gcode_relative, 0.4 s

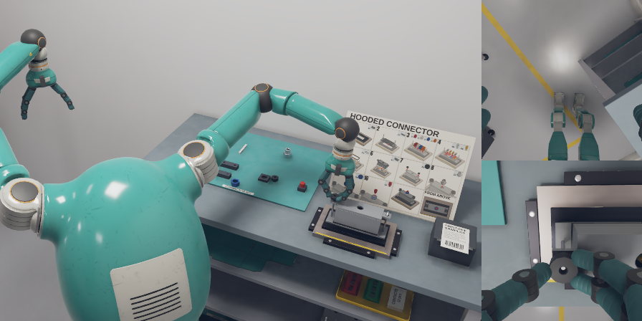R -75 -638 123, 0 0 -100, -75 -66 0, 16, tips 0 -18 145, 12 17 146, -12 15 146. L 552 98 274, 0 0 -100, 0 -100 0, 126, tips 0 75 145, 12 -74 147, -12 -74 147. Base. Camera -999 208 1031, 73 -40 -55, -46 -89 4

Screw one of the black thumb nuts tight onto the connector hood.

T1 G91 G1 X-0.2 Y-0.7 Z-0.1 A0.0 B-0.1 C-2.1 S24.6
T1 M100 (thumb) 0.0 -17.0 5.7
T1 M100 (index) 0.0 15.0 3.9
T1 M100 (middle) 0.0 15.2 4.2
